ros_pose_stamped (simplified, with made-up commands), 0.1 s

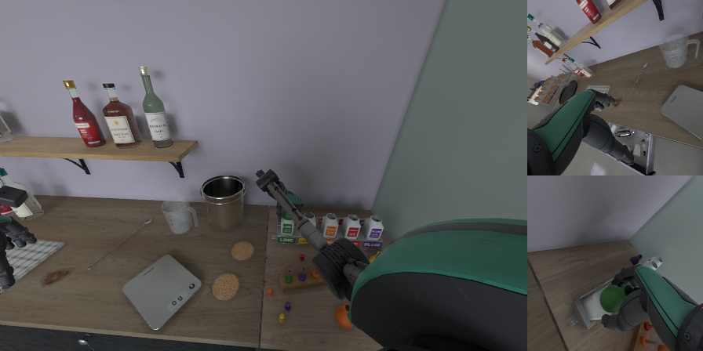R 506 -488 141, -1 0 -100, -16 -99 0, 60, tips 14 9 124, 24 84 125, 6 84 125, -10 41 61, -22 41 54. L 572 207 321, 0 0 -100, -100 0 0, 96, tips 15 12 123, 21 -106 124, 4 -106 125, -13 -107 122, -28 -104 102. Base. Head -36 29. Camera 76 -53 656, 71 -51 -49, -58 -81 0
right_pose: {position: {x: 0.5062, y: -0.4875, z: 0.1406}, orientation: {x: 0.997, y: -0.080, z: -0.003, w: 0.002}}
right_gripper: {position: 0.0599}
right_thumb: {thumb_x: 0.0144, thumb_y: 0.0089, thumb_z: 0.1242}
right_index: {index_x: 0.0238, index_y: 0.0838, index_z: 0.1253}
right_middle: {middle_x: 0.0065, middle_y: 0.0839, middle_z: 0.1254}
right_ring: {ring_x: -0.0100, ring_y: 0.0408, ring_z: 0.0609}
right_little: {little_x: -0.0222, little_y: 0.0410, little_z: 0.0539}
left_pose: {position: {x: 0.5718, y: 0.2071, z: 0.3210}, orientation: {x: 0.707, y: -0.707, z: -0.001, w: 0.001}}
left_gripper: {position: 0.0960}
left_thumb: {thumb_x: 0.0150, thumb_y: 0.0120, thumb_z: 0.1231}
left_index: {index_x: 0.0211, index_y: -0.1057, index_z: 0.1242}
left_middle: {middle_x: 0.0040, middle_y: -0.1062, middle_z: 0.1253}
left_ring: {ring_x: -0.0126, ring_y: -0.1069, ring_z: 0.1215}
left_little: {little_x: -0.0281, little_y: -0.1044, little_z: 0.1022}
base: {forward: 0.0000, left: 0.0000, turn_left: 0.000}
head: {pan: -0.623, tilt: 0.504}

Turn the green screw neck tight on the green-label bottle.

right_pose: {position: {x: 0.5053, y: -0.4878, z: 0.1400}, orientation: {x: 0.992, y: 0.127, z: -0.002, w: -0.002}}
right_gripper: {position: 0.0613}
right_thumb: {thumb_x: 0.0145, thumb_y: 0.0079, thumb_z: 0.1242}
right_index: {index_x: 0.0238, index_y: 0.0844, index_z: 0.1253}
right_middle: {middle_x: 0.0064, middle_y: 0.0847, middle_z: 0.1254}
right_ring: {ring_x: -0.0101, ring_y: 0.0407, ring_z: 0.0628}
right_little: {little_x: -0.0223, little_y: 0.0406, little_z: 0.0553}
left_pose: {position: {x: 0.5714, y: 0.2068, z: 0.3213}, orientation: {x: 0.707, y: -0.707, z: -0.001, w: 0.001}}
base: {forward: 0.0000, left: 0.0001, turn_left: 0.000}
